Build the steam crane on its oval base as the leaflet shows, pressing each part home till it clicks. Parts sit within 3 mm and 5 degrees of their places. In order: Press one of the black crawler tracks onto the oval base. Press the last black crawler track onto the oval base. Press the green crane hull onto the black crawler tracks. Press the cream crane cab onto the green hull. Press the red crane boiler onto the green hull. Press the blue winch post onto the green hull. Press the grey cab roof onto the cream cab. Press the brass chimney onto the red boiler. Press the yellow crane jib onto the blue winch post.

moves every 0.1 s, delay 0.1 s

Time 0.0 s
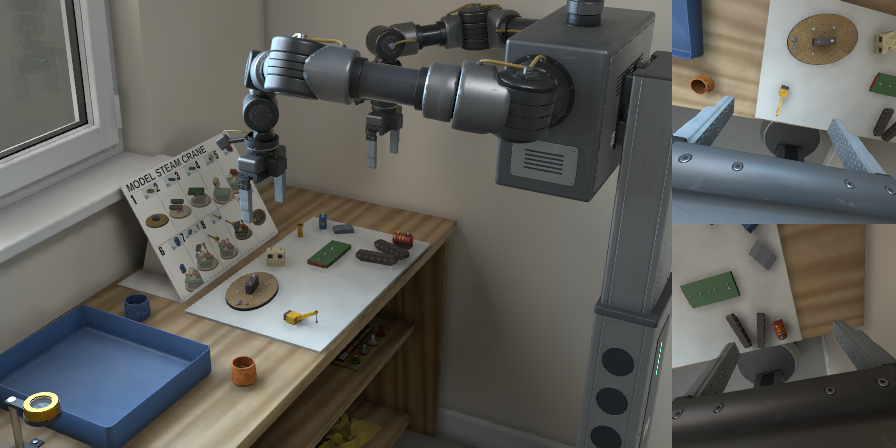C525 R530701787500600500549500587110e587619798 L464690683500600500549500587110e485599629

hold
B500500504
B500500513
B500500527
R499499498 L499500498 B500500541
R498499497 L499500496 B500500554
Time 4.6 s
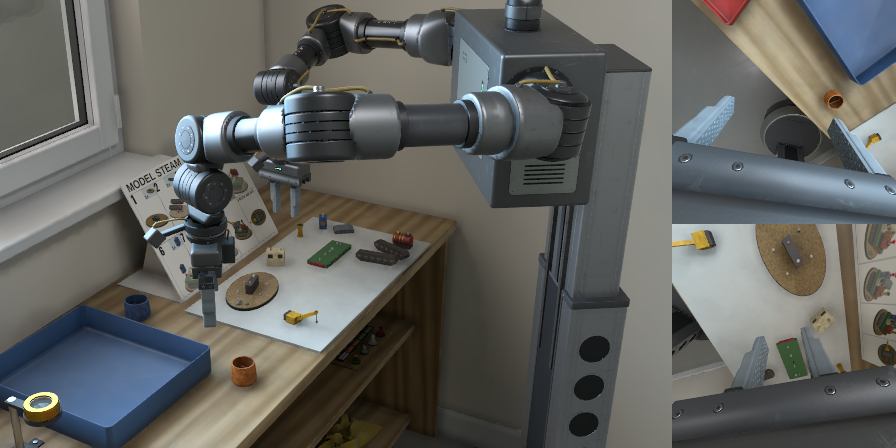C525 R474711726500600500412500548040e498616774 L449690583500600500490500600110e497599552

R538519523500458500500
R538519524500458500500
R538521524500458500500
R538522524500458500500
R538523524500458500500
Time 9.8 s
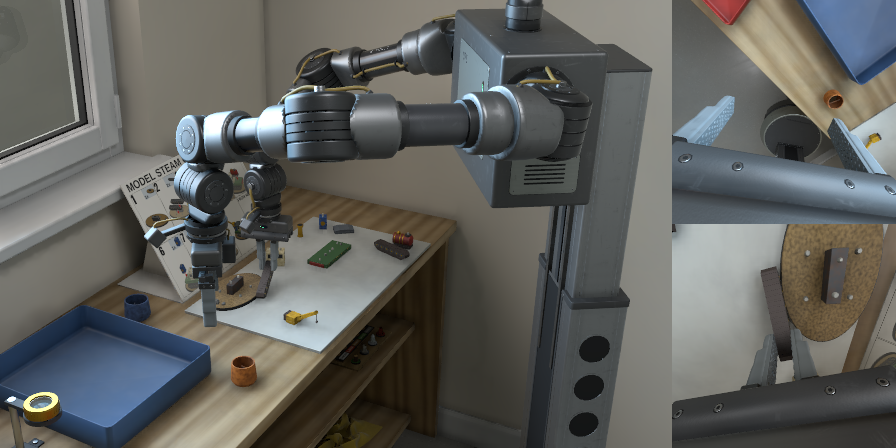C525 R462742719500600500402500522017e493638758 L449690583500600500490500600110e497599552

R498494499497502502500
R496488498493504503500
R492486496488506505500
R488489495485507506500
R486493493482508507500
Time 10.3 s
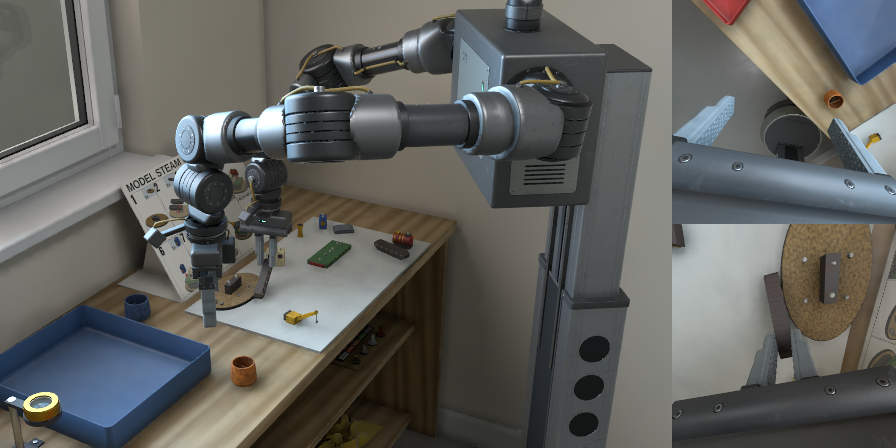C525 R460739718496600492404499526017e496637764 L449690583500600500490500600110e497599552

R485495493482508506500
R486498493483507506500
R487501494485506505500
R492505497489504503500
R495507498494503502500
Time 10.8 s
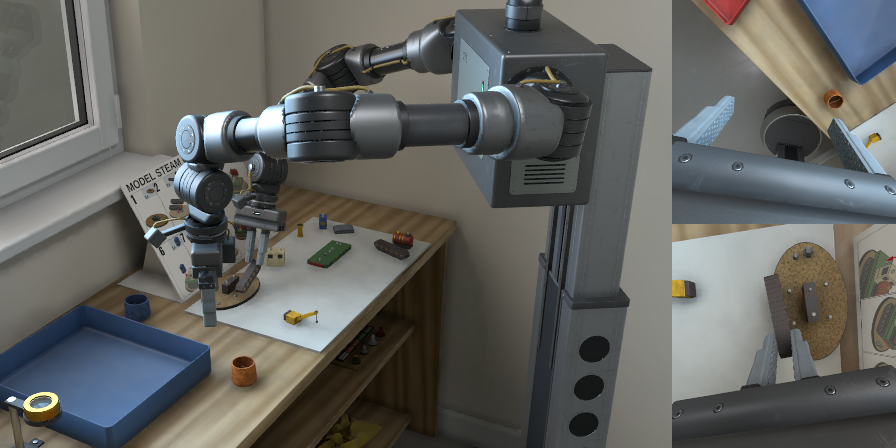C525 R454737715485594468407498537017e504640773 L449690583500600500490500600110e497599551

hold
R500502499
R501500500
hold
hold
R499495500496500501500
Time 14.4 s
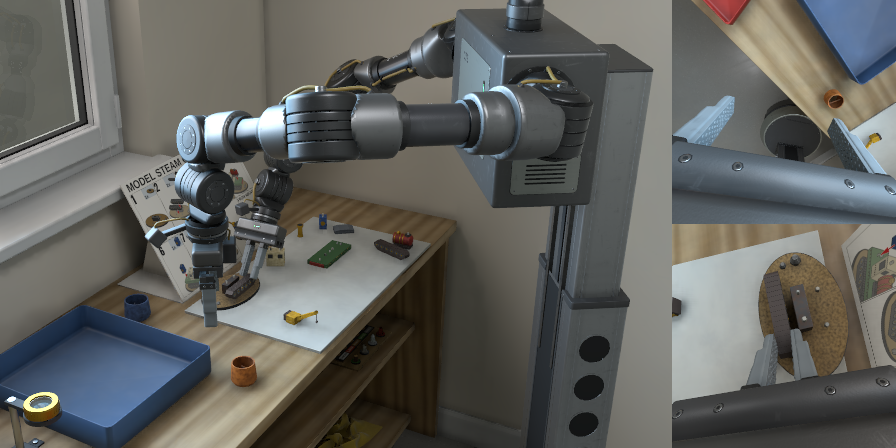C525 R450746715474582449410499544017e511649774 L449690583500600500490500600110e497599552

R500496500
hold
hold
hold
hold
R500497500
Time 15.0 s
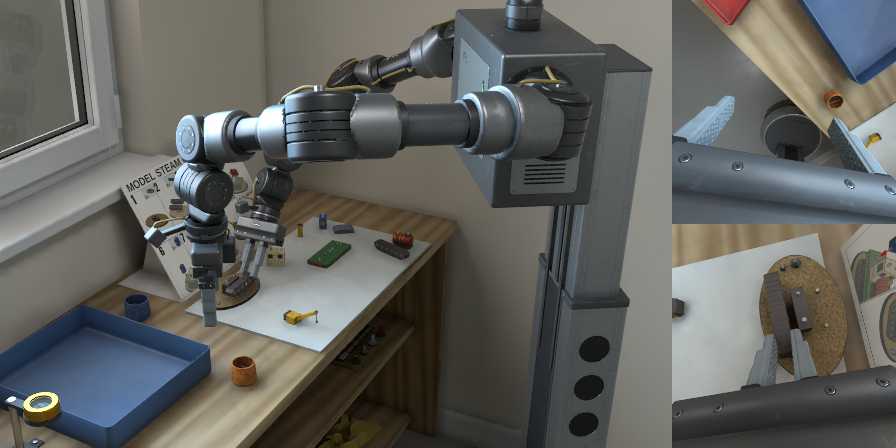C525 R450745716474581448410500544017e511649775 L449690583500600500490500600110e497599552

R500494500
R500491500
R501492500
R501495500
hold
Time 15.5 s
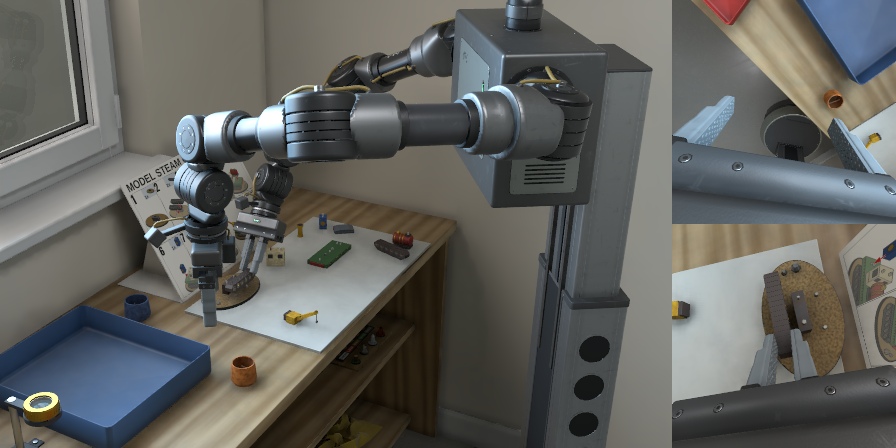C525 R450742716474581448410500544017e511647776 L449690583500600500490500600110e497599552

hold
R500504500501500499500
R499507499503499499500
R499508499503499499500
R499506499
R501505500
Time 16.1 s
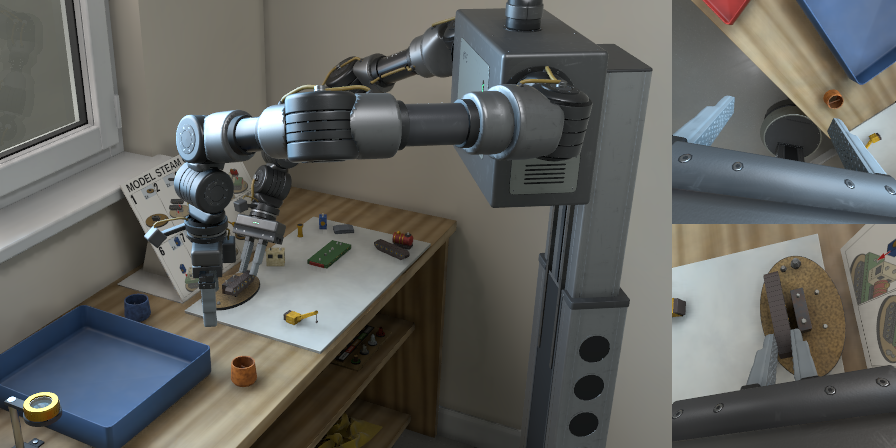C525 R450744715476583450410500543017e510648775 L449690583500600500490500600110e497599552

R501505500
hold
hold
hold
R500506500501500499500
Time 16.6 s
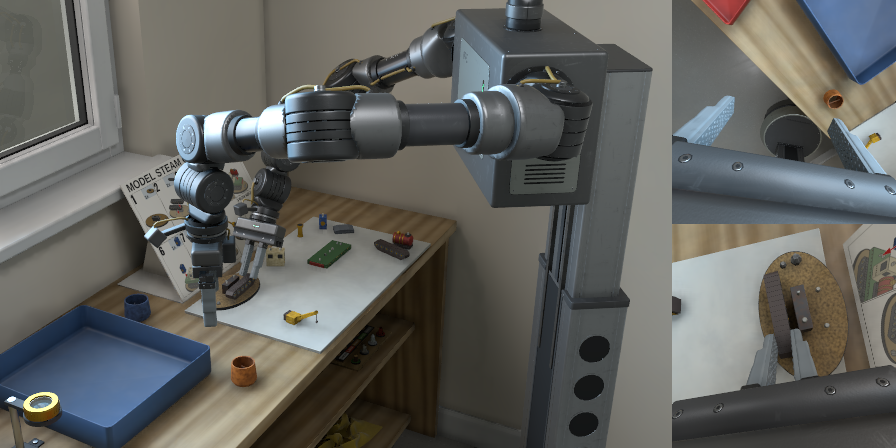C525 R450746715476583450410500543017e510649774 L449690583500600500490500600110e497599552

R500511500502500499500
R500513500
R500515500
R500515500502500498500
R500514500
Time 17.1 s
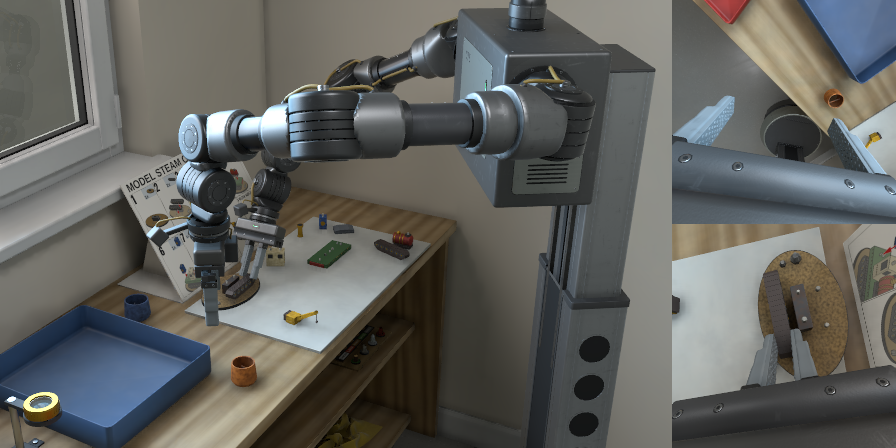C525 R450746715476583451410499543017e509649773 L450689583500600500490500600110e496599552

R500510500501500499500
R501505500500500500500
R500501500
R500498499499500500500
R500497499
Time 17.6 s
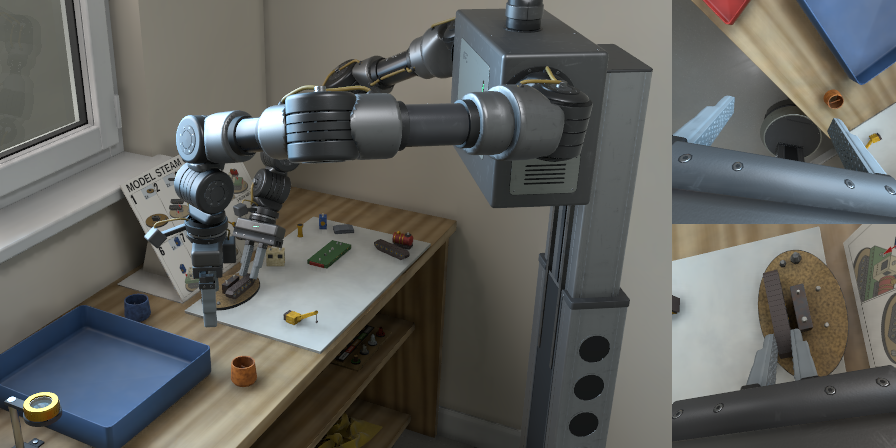C525 R450746715476584451410500543017e510649773 L449690583500600500490500600110e497599552

hold
hold
hold
R500497500
R500494500
R500492500
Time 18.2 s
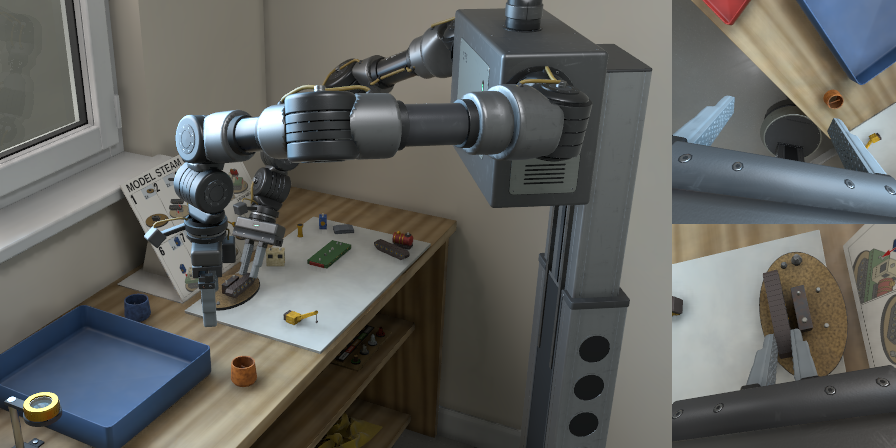C525 R450745715476583450410500543017e510649774 L449690583500600500490500600110e497599551

R500492500
hold
R500497500
hold
hold
R500503499502501499500
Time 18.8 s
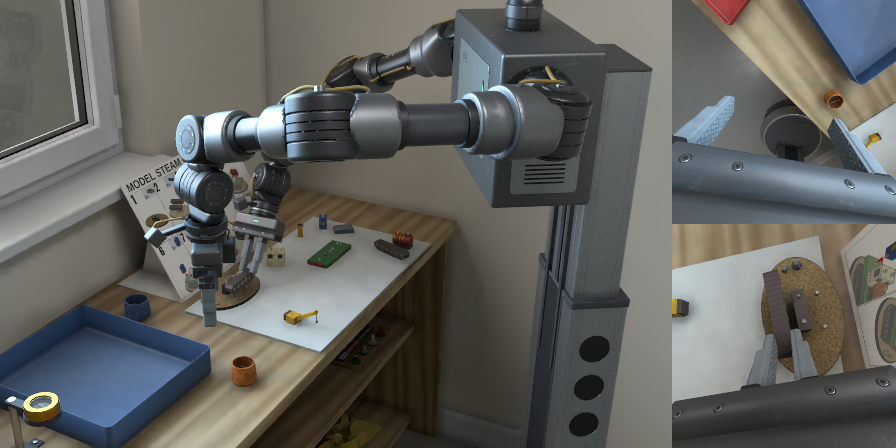C525 R450743715476583450410500543017e510647775 L449690583500600500490500600110e497599552

R500506499503501499500
R500507499503500499500
R500506500e496500496
R500505500e497500497
R501505500
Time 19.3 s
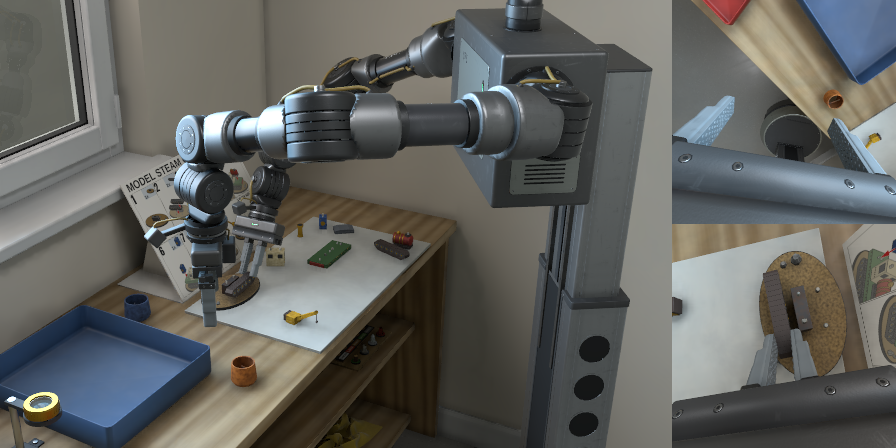C525 R450745715477585453410500543017e509648773 L449690583500600500490500600110e497599552

R501504500
hold
hold
R500507500501501499500
R500512500502501499500
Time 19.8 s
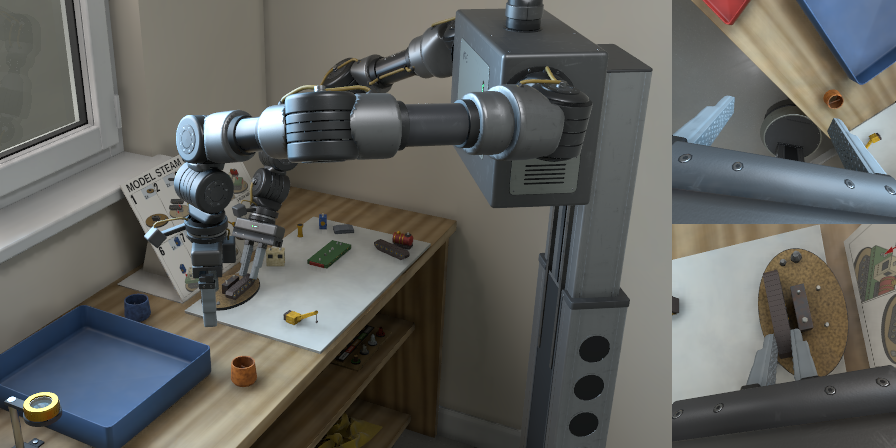C525 R450746715477585453410500543017e508648773 L449690583500600500490500600110e497599552

R501515500503500499500
R501516500503500498500
hold
hold
R501511500500500499500
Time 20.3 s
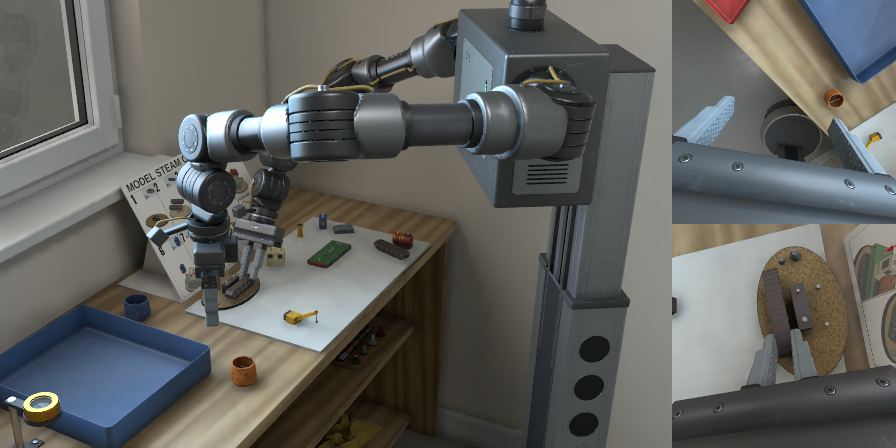C525 R450747715477586454410499544017e508648772 L450689583500600500490500600110e496599552

R501505500
R501501500499500500500
R501498500
R500497499499500500500
hold
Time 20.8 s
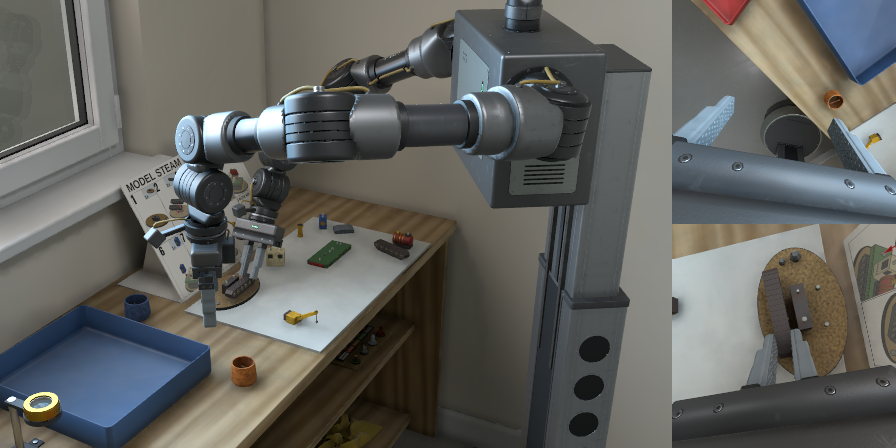C525 R450746715477585453410500544017e509648773 L449690583500600500490500600110e497599551

R500499499
hold
hold
R500497500
R500494500
R500492500
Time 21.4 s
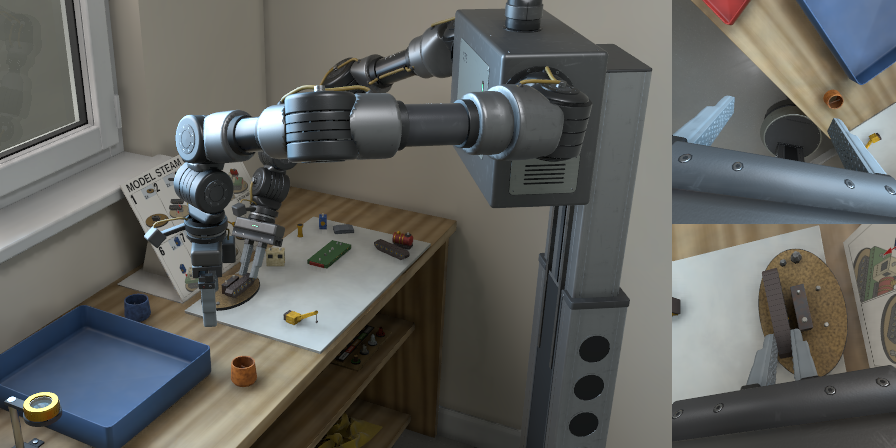C525 R450745715477585453410500544017e509648773 L449690583500600500490500600110e497599552

R501492500
hold
hold
hold
R499503499501500499500
R499506499503500499500
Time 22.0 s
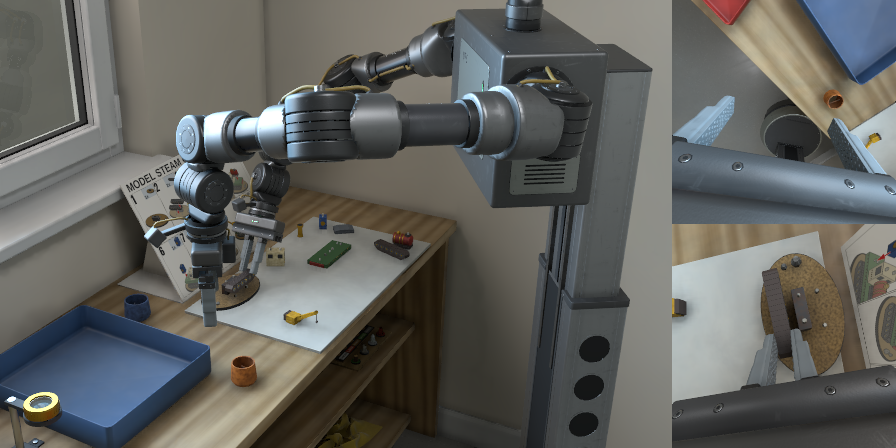C525 R450743715477585453410500544017e509646774 L449690583500600500490500600110e497599552

R499507499
R500506500
R501505500
R501504500
hold
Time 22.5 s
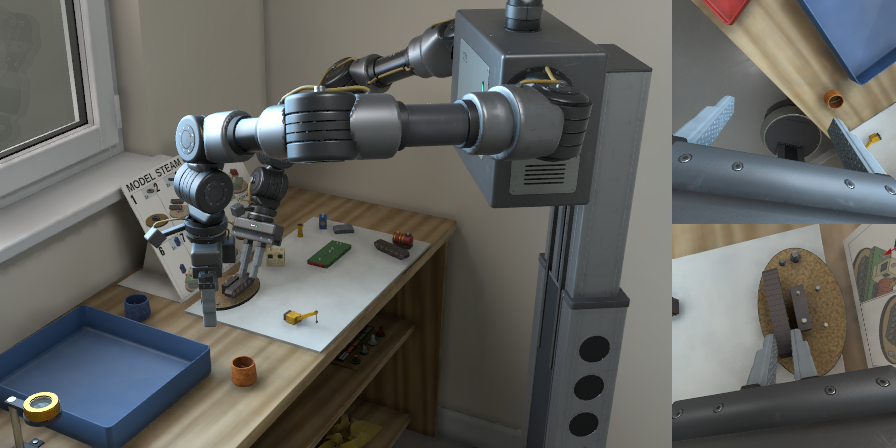C525 R450746715478587456410499544017e508647772 L449690583500600500490500600110e497599552

hold
R500501500
hold
hold
R500507500501500499500
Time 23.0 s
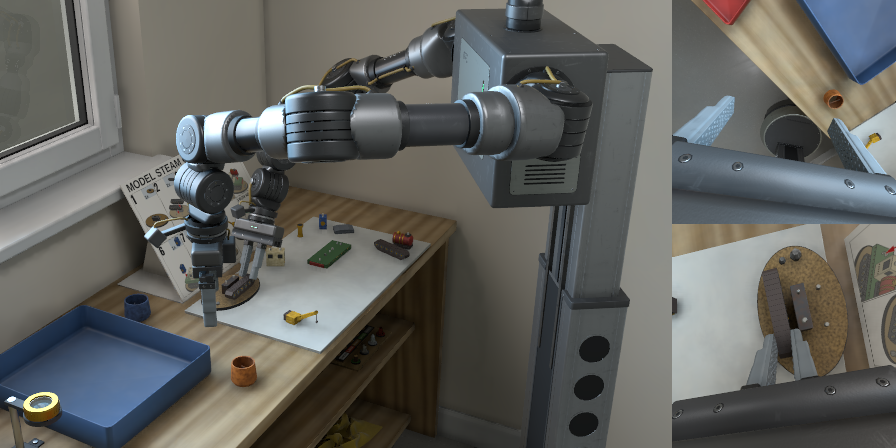C525 R450746715478587456410499544017e508648772 L449690583500600500490500600110e497599552

R500513500503500499500
R500516500
R500518500503501498500
hold
R500517500
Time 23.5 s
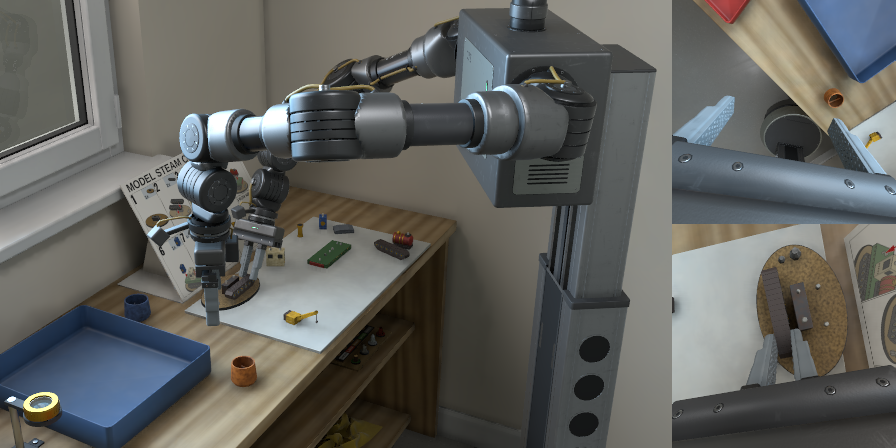C525 R450747715477587457410498544017e507648771 L450689583499600500490500600110e496599552

R500512500501500498500
R500506500500500498500
R500502500499500499500
R500498500
R500498499
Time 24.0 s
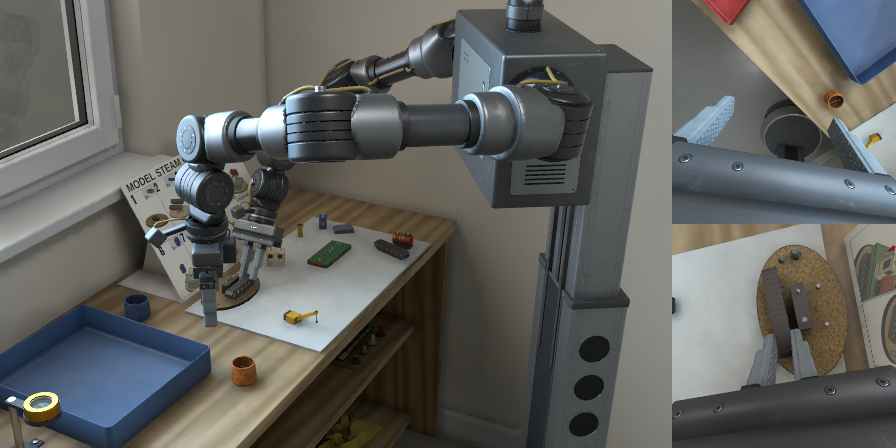C525 R450747715478587456410499544017e508648772 L449690583500600500490500600110e497599552

R500498499
Re498497500
hold
hold
hold
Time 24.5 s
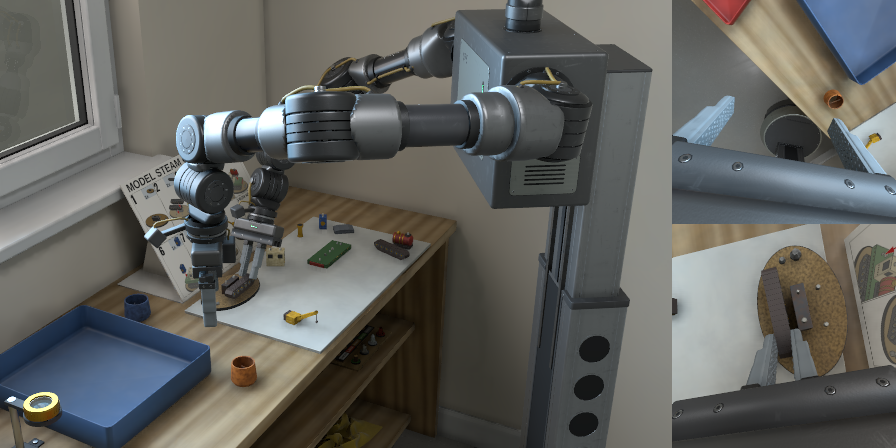C525 R450746715478587456410500544017e507647772 L449690583500600500490500600110e497599551

R500497500
R500494500
R500492500
R500492500
hold
hold
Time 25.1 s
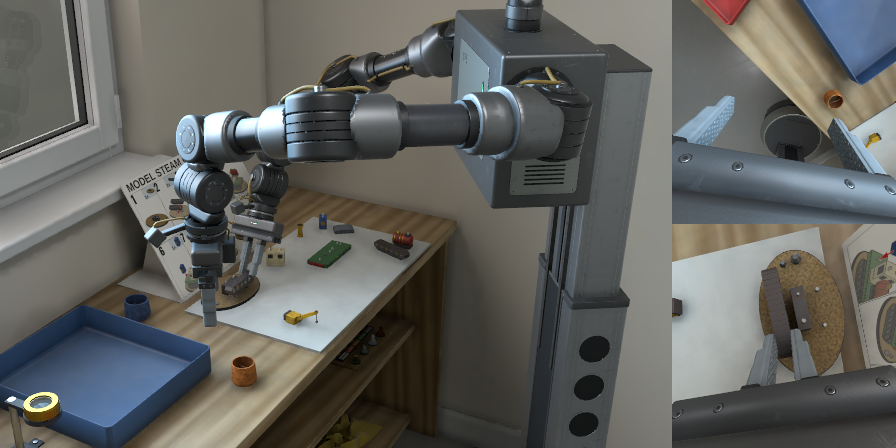C525 R450744715478587456410499544017e507646773 L449690583500600500490500600110e497599552

hold
R501503499501501500500
R501506499502501499500
R501506499
R500505500
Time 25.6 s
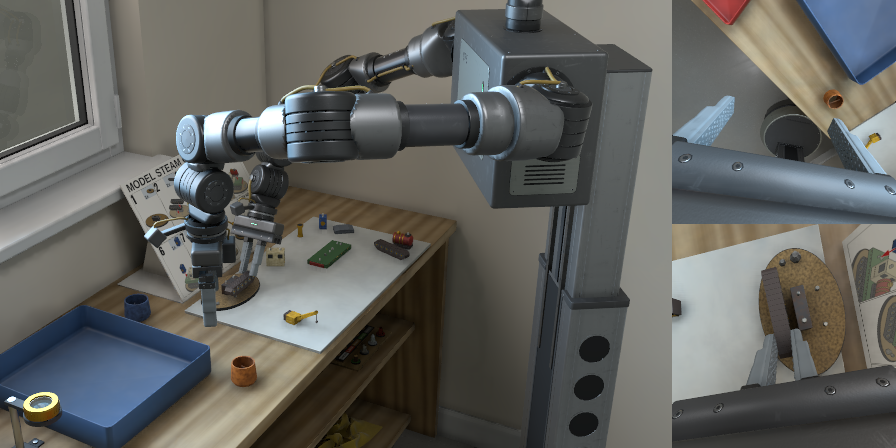C525 R450745715478588458411500545017e507646773 L449690583500600500490500600110e497599552

R500504500
R500504499
hold
R501501500501500500510
hold
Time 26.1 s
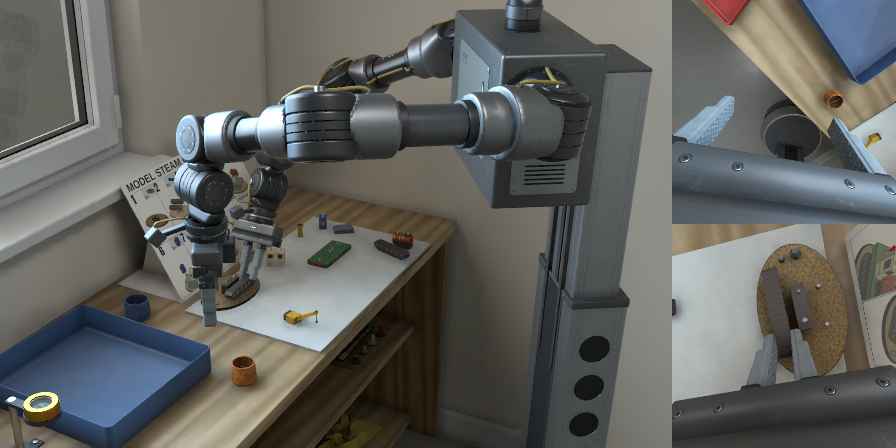C525 R450746715478588458411500545017e507647771 L449690583500600500490500600110e497599552

R500500500500500500500
hold
R500500500500500500500
R501499503504500498500
R503499504508500496500
R503501504512500494500
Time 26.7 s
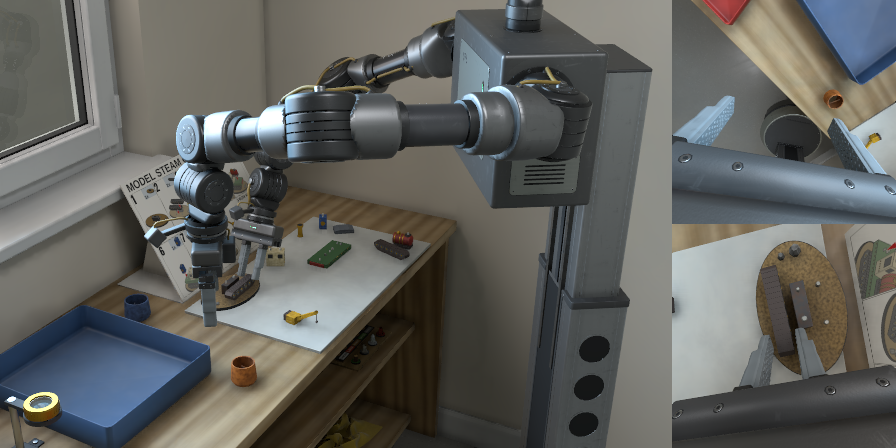C525 R450746715480590461411499545027e506647771 L449690583500600500490500600110e497599552

R503504503515499492500
R501506502517499491500
R499507501518500491500
R500508500517500491500
R500506499515500492500
